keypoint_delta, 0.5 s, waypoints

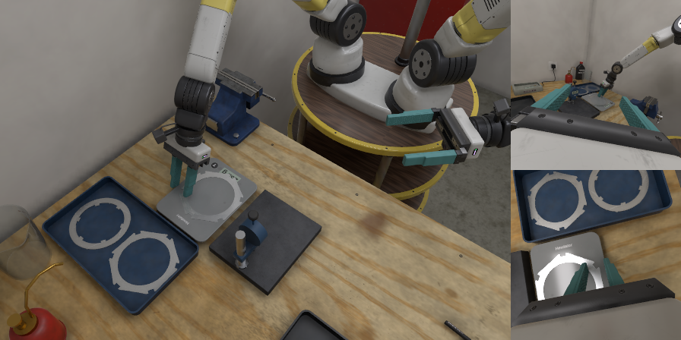R -189 839 620, -22 94 -26, -77 0 63, 36. L 301 616 579, -100 7 -7, -6 7 100, 110. Camera 873, 0 78 63, 100 0 0

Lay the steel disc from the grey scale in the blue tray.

R445501514502499498495499504 L500500500499500500499500500
